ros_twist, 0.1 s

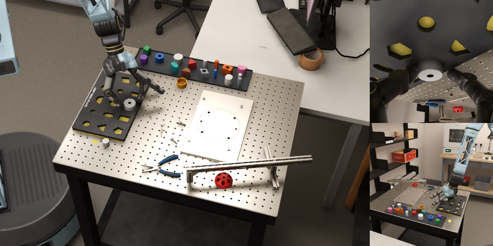R 514 -261 921, 8 -49 -87, 99 11 3, 48, tips 0 -35 174, 30 114 166, 0 36 178, -30 114 166. Base. Camera 283 -1594 2383, 20 61 -76, 95 -30 1

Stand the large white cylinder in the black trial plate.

twist: {linear: {x: 0.005, y: 0.000, z: 0.059}, angular: {x: 0.00, y: 0.00, z: 0.00}}
gripper: {position: 0.058}
thumb: {thumb_x: 0.000, thumb_y: -0.016, thumb_z: -0.002}
index: {index_x: 0.000, index_y: 0.004, index_z: -0.012}
middle: {middle_x: 0.000, middle_y: 0.000, middle_z: 0.000}
ring: {ring_x: 0.000, ring_y: 0.000, ring_z: 0.000}
cmd_vel: {linear: {x: 0.000, y: 0.000}, angular: {z: 0.00}}
